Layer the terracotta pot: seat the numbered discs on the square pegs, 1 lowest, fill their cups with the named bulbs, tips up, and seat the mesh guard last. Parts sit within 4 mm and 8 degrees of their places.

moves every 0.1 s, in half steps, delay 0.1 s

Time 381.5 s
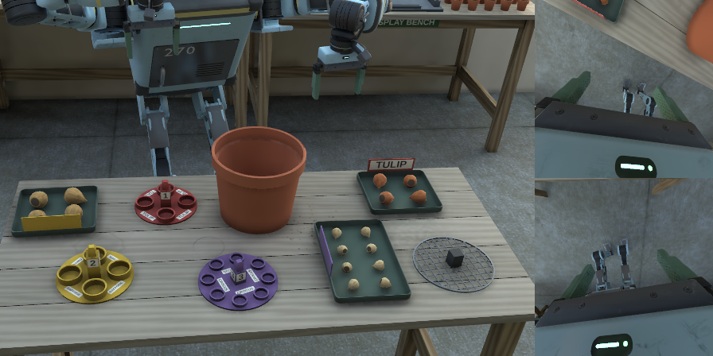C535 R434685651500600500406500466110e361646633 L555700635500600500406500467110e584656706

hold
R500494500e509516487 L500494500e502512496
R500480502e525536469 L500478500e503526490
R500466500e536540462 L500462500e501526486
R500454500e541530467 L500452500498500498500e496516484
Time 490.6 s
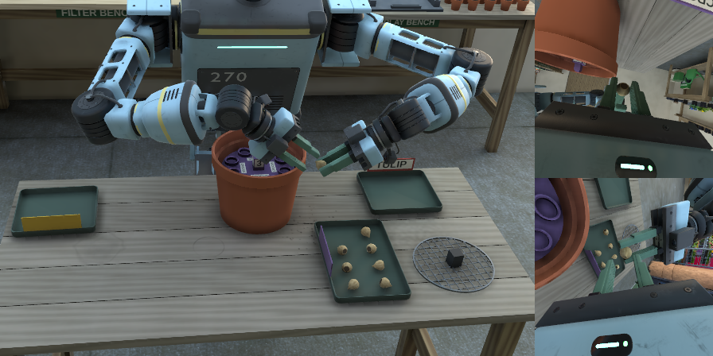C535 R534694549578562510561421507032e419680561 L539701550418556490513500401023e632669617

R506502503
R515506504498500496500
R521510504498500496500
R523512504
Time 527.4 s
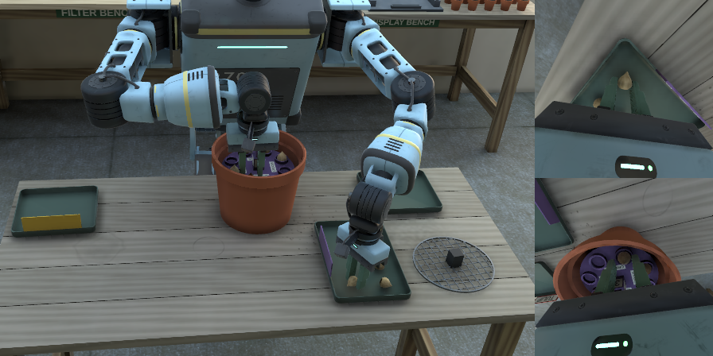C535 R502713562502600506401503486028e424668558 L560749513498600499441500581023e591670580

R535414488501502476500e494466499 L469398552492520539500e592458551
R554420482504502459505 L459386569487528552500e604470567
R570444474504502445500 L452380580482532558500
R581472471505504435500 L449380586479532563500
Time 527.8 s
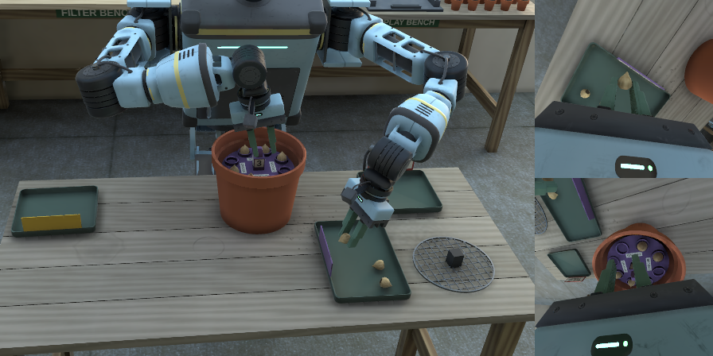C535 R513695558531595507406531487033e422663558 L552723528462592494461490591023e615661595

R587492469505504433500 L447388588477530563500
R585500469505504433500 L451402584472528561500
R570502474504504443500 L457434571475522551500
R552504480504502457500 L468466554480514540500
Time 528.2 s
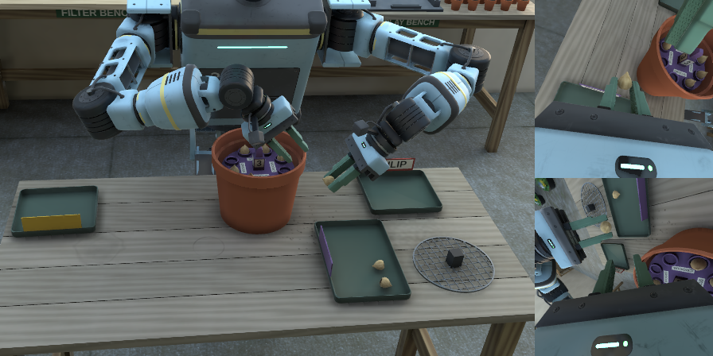C535 R530693552570570509430571492033e420680560 L541703545426566490483496599023e629666612

R531504489501502476500 L479486532487508526500
R513502495501502490500 L491496513493504513500
hold
L500502502
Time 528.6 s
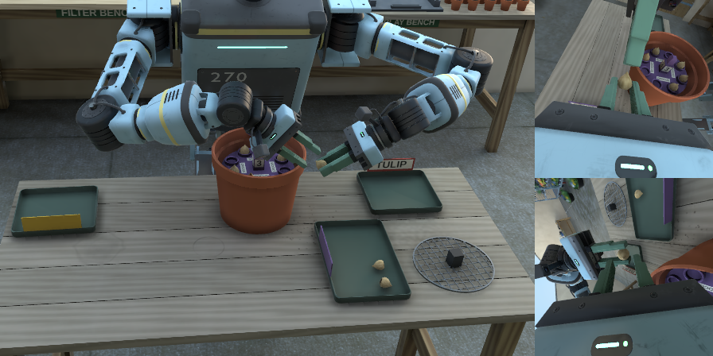C535 R535693550578561510439579493033e421685561 L538701550418556490488500599023e632669617

hold
hold
R502502500498500500500
R504504502
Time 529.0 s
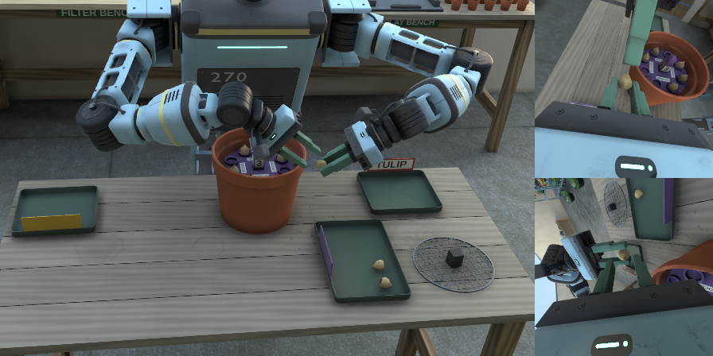C535 R535693550578562509439579493033e421685561 L539701550418556490488500599023e632669617

R512510503498498500500
R519516504496498500500
R521516504
R521514504
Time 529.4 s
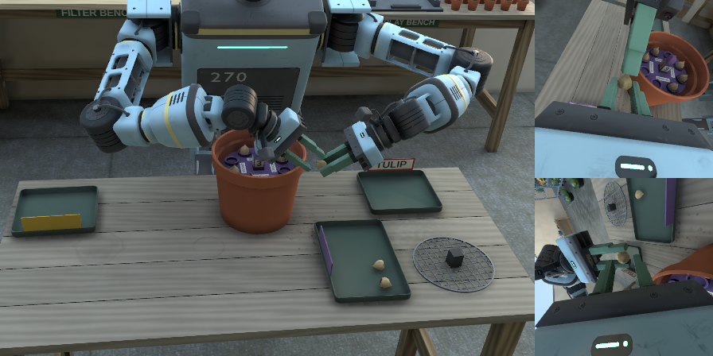C535 R538696551578562509439579490033e423685561 L539701550418556490488500599023e632669617

R514512502
hold
R502502500
R502500500500500500486
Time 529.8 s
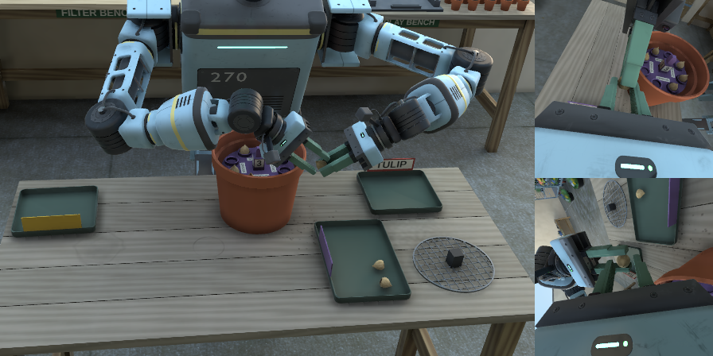C535 R540698551578562509439579490033e425686561 L539701550418556490488500599023e632669617

hold
hold
hold
L498500500500500500512
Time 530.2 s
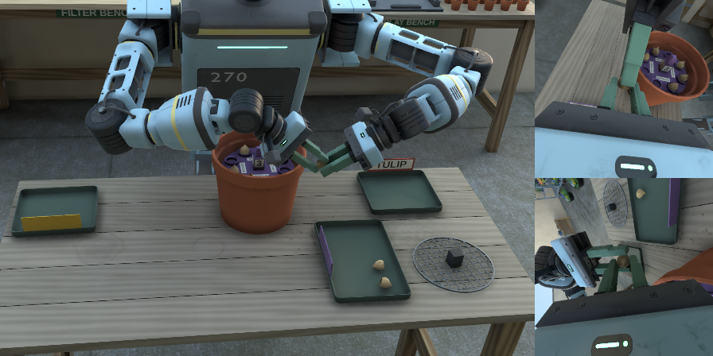C535 R540698551578562509439579490022e425686561 L539701550418556490488500599023e632669617

hold
R500502500 L500500500
hold
L502498500
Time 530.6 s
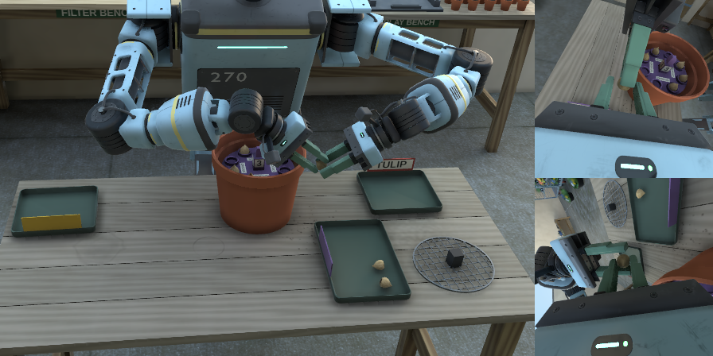C535 R540698551578562509439579490022e425686561 L539701550418556490488500599035e632669617

R494496499 L508494499
R488490499 L516490498
R480488502 L534488494500502496500
R473490507500500502500 L549490485501502488500
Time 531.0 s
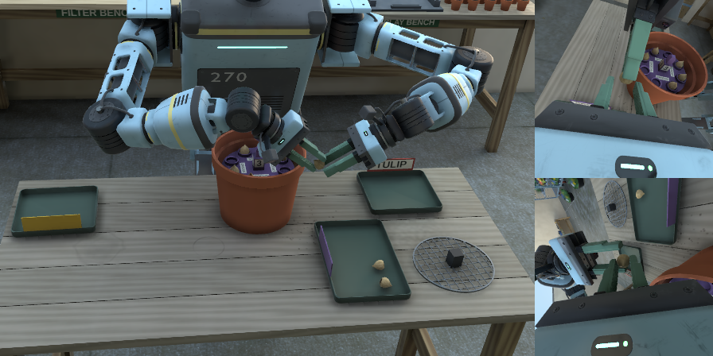C535 R538696551578562509439579490022e424686561 L541700550418556490488500599035e632669618

R463494514499500512500 L561510471501504472500
R454498523497500525500 L566538461499506456500
R447500528495498543500 L572572454500508444500e475474454
R445500532494498559500 L573600452501508436500
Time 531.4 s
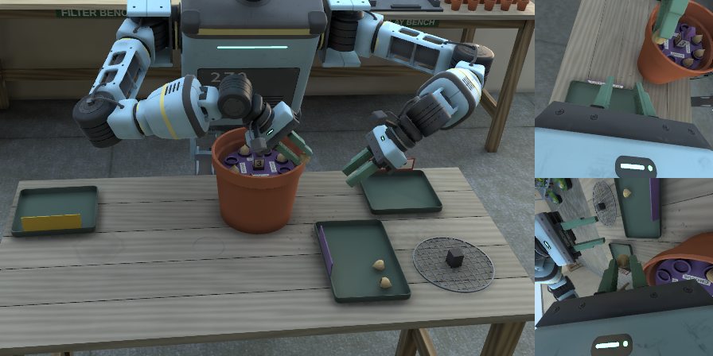C535 R528696556565575507425566488022e420678560 L557707541438578493493503600035e630664613

R445506532493498565500 L575616452503510431500
R447518530491498567500 L575620452503510431500
R456544525493498565500 L568610457503510437500
R468564520494498559500 L556594464504508445500
